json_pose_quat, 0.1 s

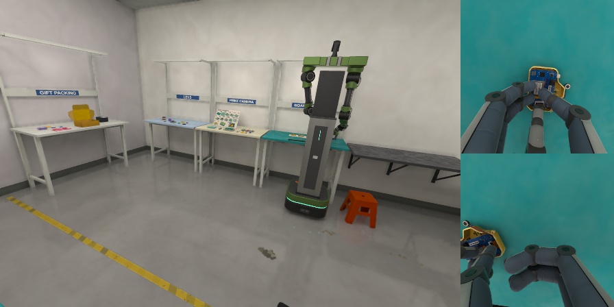R 353 -189 821, -4 11 -99, 6 -99 -11, 37, tips 0 -75 145, 12 -22 97, -12 -22 97. L 336 -86 832, -3 12 -99, 96 28 0, 3, tips 0 10 146, 12 -11 147, -12 -10 147. Base. Camera -2362 141 1369, 89 34 -31, 38 -92 5
{"right": {"position": [0.353, -0.189, 0.821], "rotation": [0.054, -0.998, -0.032, 0.016], "gripper": 0.037, "thumb": [0.000, -0.075, 0.145], "index": [0.012, -0.022, 0.097], "middle": [-0.012, -0.022, 0.097]}, "left": {"position": [0.336, -0.086, 0.832], "rotation": [0.049, -0.600, -0.797, -0.037], "gripper": 0.003, "thumb": [0.000, 0.010, 0.146], "index": [0.012, -0.011, 0.147], "middle": [-0.012, -0.010, 0.147]}, "base": [0.000, 0.000, 0.000]}

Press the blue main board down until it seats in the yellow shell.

{"right": {"position": [0.353, -0.187, 0.815], "gripper": 0.036, "thumb": [0.000, -0.075, 0.146]}, "left": {"position": [0.335, -0.086, 0.831], "rotation": [0.049, -0.602, -0.796, -0.038], "gripper": 0.000, "thumb": [0.000, -0.012, 0.134], "index": [0.012, 0.006, 0.139], "middle": [-0.012, 0.008, 0.138]}}
